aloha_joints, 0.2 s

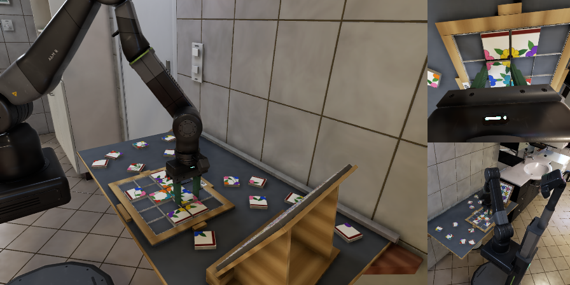R joints 31 53 91 0 37 -122, 443 -309 42, 0 0 -100, -100 -1 0, 51. Torso joints 466. Base. Camera 98 -869 500, 56 72 -40, 80 -60 4
[0.544, 0.922, 1.581, -0.001, 0.640, -2.129, 0.46, 0.466, 0.000, 0.000, 0.000]

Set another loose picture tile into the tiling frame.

[0.543, 0.933, 1.582, -0.001, 0.628, -2.128, 0.42, 0.466, 0.000, 0.000, 0.000]
